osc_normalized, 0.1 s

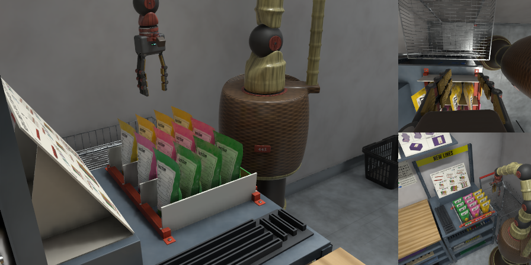R 288 -379 229, 1 1 -100, -70 71 1, 66. Base. Camera 1493 -22 600, -90 -15 -40, -15 99 -3

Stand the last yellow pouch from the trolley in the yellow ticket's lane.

[-0.108, -0.123, -0.028, -0.010, 0.006, 0.000, -0.61, 0.000, 0.000, 0.000]
